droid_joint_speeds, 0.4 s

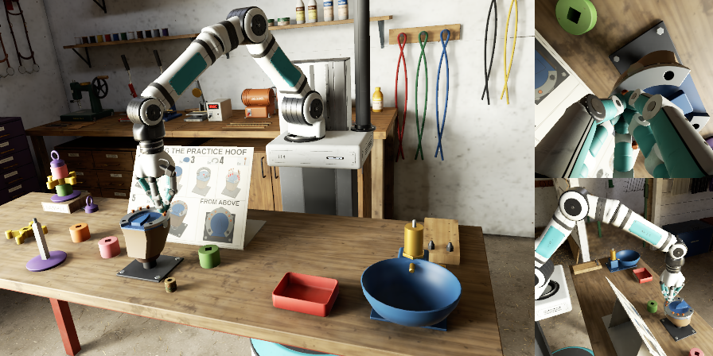R joints 24 32 89 0 58 63, 599 -238 176, 0 0 -100, 5 -100 0, 1, tips 0 -8 148, 11 -3 149, 2 5 150, -8 9 149, -9 -2 151. Torso joints 680. Base. Camera 1463 435 596, -87 -37 -33, -36 93 -9

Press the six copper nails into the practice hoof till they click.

[0.11, -0.05, 0.16, 0.00, -0.11, -0.11, 1.00, 0.000, 0.007, -0.004, -0.011, 0.003, -0.010, -0.007, -0.011, -0.008, 0.007, -0.010, -0.009, 0.012, 0.003, -0.010, 0.001, 0.000, 0.000, 0.000]
